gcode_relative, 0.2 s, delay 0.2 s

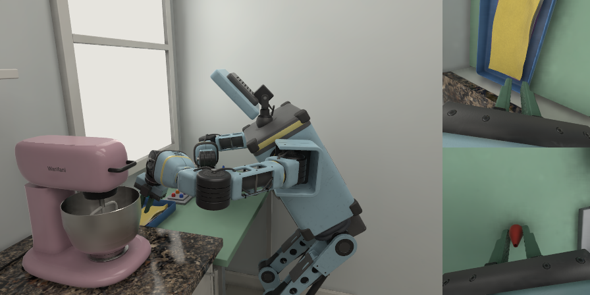R 374 -51 20, 0 0 -100, 94 -33 0, 24. L 601 197 115, 40 -15 -91, -85 31 -42, 18. Base. Camera 283 1302 609, 2 -97 -24, -100 -1 -3

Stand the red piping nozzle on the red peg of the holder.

T1 G91 G1 X3.4 Y-1.4 Z20.9 A0.0 B0.0 C0.0 S19.5
